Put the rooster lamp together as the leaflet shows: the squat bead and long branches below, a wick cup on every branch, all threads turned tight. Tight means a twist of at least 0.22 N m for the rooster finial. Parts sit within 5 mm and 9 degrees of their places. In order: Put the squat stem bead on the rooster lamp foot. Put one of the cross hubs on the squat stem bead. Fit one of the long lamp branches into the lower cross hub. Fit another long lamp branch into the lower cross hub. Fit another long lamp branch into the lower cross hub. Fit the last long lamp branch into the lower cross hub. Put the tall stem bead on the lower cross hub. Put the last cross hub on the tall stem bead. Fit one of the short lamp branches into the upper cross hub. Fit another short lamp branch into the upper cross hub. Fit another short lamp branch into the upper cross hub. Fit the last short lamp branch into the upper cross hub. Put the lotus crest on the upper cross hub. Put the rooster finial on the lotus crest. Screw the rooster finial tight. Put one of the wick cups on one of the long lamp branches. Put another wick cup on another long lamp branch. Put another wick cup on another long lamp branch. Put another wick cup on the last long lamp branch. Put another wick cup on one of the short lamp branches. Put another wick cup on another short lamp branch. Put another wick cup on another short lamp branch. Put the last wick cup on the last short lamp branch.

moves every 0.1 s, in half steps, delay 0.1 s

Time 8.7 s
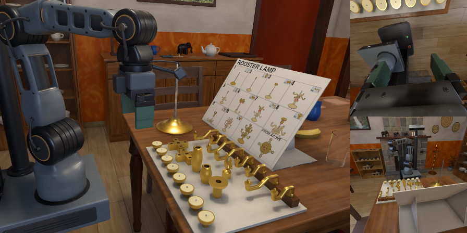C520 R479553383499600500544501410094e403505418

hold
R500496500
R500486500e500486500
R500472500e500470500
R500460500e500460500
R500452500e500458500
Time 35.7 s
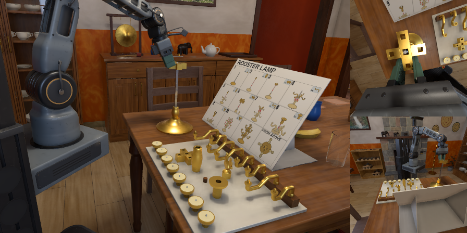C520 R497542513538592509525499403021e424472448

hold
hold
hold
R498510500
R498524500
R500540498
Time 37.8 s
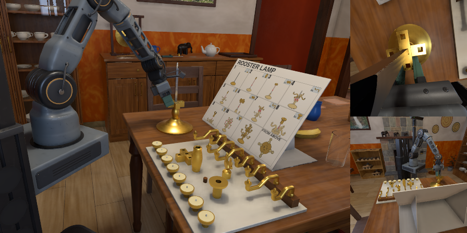C520 R497584513538592509525500403021e436480462

hold
hold
R500502500498500502514
hold
hold
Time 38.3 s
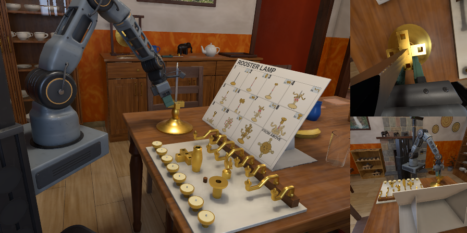C520 R497584513538592509525499403021e436481462

hold
hold
hold
hold
hold
R498492500
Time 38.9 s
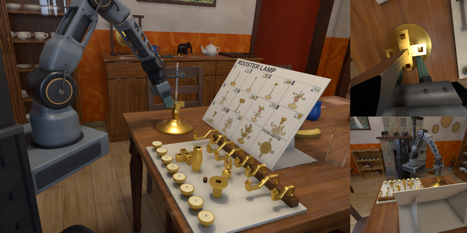C520 R497584513538592508525499403035e437481463

R492480497
R489472489
R492470477500498500500
R504476456500498502495
R523486430500496504500
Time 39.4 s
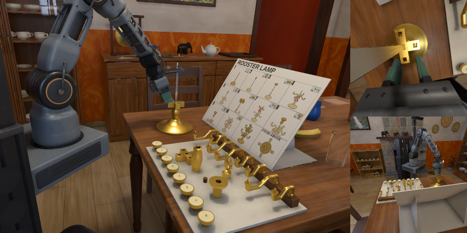C520 R495578509538592509526499403035e433478459

R540498417499496506500
R552506417497496506500
R562510424497496506500
R569512430497496506500
R576516439498496504500
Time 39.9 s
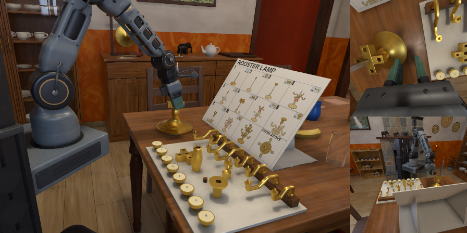C520 R508579488532594510529500404030e437476450

R581522448498496504500
R587526456498494504500
R590530466498494504500
R581536478498496504500
R565542488498498504500
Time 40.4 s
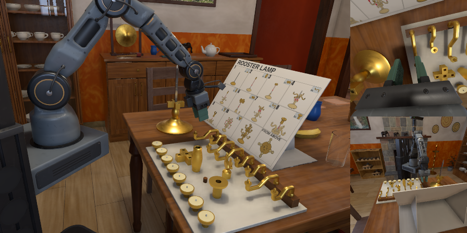C520 R533587475526596509534500406030e457487449

R547540496500498502500
R524530500500498502500
R510518501
hold
hold
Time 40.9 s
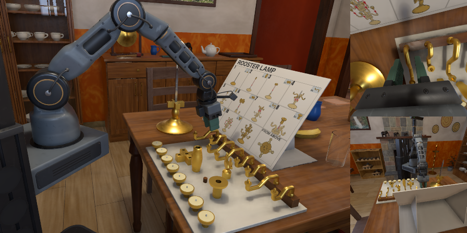C520 R540594474524597509535500406030e464494450

hold
hold
hold
R500510504
R500522504
R502532504
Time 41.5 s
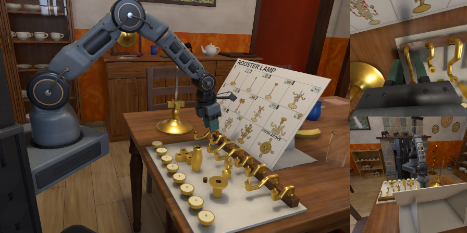C520 R540595475525596509535500406030e464495450

R502534502
R502528500
R502518500500500498470
hold
R500504500
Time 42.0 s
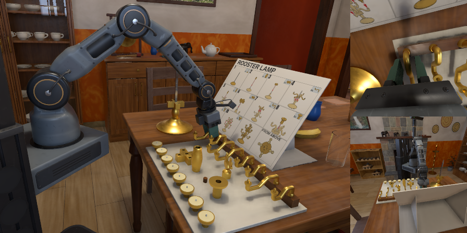C520 R541603475525596509535500406026e467499451

hold
hold
hold
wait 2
R500484500
R500466500
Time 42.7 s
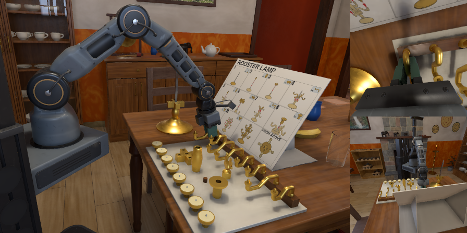C520 R541603475525596509535500406011e467499451

R496448500
R486438501
R461430504
R435430510498502502500
R418440518498504502500
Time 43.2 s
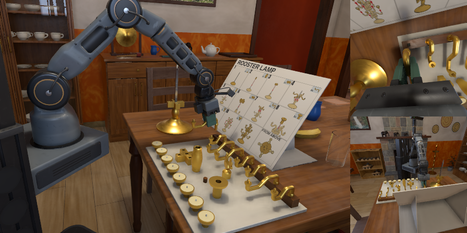C520 R535587476526596509535500406011e456487449

R413452528500506502500
R412460538500506502500
R411464548500504502500
R414470558500504502500
R421474565500504502500
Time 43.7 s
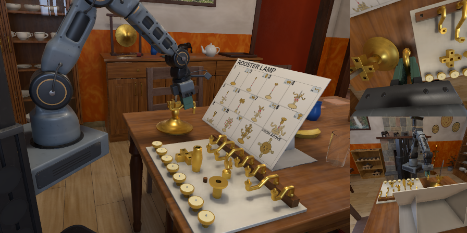C520 R511575486525596507530499405011e437476449

R429478573500504502500
R434482580500506502500
R446488579
R461496571502504502500
R477504552
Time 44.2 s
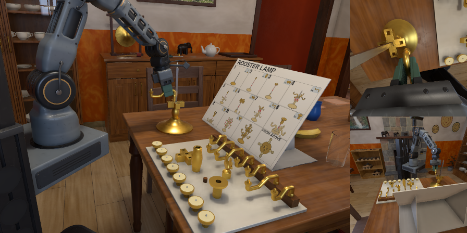C520 R495570504525597505527498404011e431475453

R487508533
R495506514500500502500
R500500504
hold
hold
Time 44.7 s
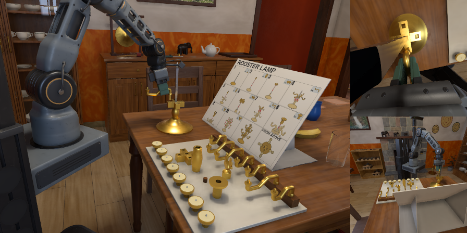C520 R491571511524597505525499403011e431476456

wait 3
R498502498
R498506498
R500508498502500500500
R500508500
R500508500
